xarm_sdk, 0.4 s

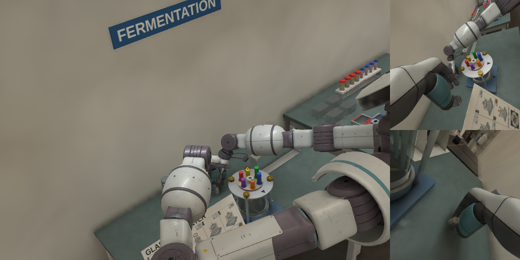R 831 54 27, 12 -1 -99, 1 100 0, 6, tips 21 39 153, 23 77 155, 9 54 93. L 580 243 332, 0 1 -100, -67 74 1, 30, tips 22 -33 153, 34 -84 155, 9 -83 154. Base. Camera -386 929 1378, 70 -46 -55, -61 -78 -12
right.set_servo_cartesian([830.7, 53.7, 26.9, -179.7, 7.1, 179.7])
right.set_gripper_position(42)
right.move_thumb(21.4, 39.5, 152.9)
right.move_index(23.4, 77.5, 154.6)
right.move_middle(8.9, 54.2, 92.7)
left.set_servo_cartesian([580.2, 243.2, 331.9, 179.7, 0.4, -137.6])
left.set_gripper_position(217)
left.move_thumb(21.5, -32.7, 153.3)
left.move_index(34.1, -83.5, 154.6)
left.move_middle(9.4, -83.5, 154.1)
base.move(0.0, 0.0, 0.0)

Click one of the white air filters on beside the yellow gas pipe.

right.set_gripper_position(0)
right.move_thumb(25.7, 72.7, 140.1)
right.move_index(29.6, 45.7, 141.1)
right.move_middle(8.9, 53.4, 85.7)
left.set_gripper_position(218)
left.move_thumb(21.3, -32.5, 153.3)
left.move_index(33.3, -84.0, 155.1)
left.move_middle(8.8, -83.4, 153.8)
base.move(0.0, -0.1, 0.0)
